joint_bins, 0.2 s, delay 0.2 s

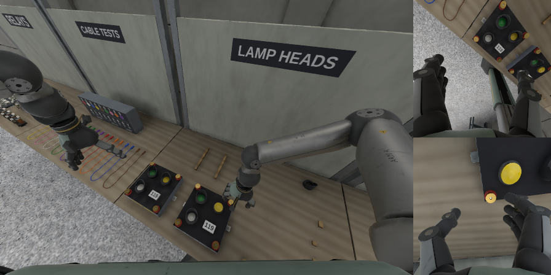R joints 89 33 -120 124 -64 -17 118, 363 -144 137, 0 0 -100, 51 86 0, 80, tips 0 -49 145, 23 47 147, 0 48 147, -23 48 147. L joints 149 63 -142 121 -81 22 -122, 425 381 390, -1 -1 -100, 17 -98 0, 126, tips 0 76 145, 23 -74 147, 0 -74 147, -23 -74 147. Torso joints 924. Base. Camera 135 1 801, 69 -1 -73, -1 -100 0

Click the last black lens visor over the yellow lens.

131 154 122 120 134 132 100 163 128 128 128 128 128 128 128 128 128 128 128 128 128 128 128 128 128 128 128 255 128 128 128 128 128 128 128 128 128 128 128 128 129 128 128 128
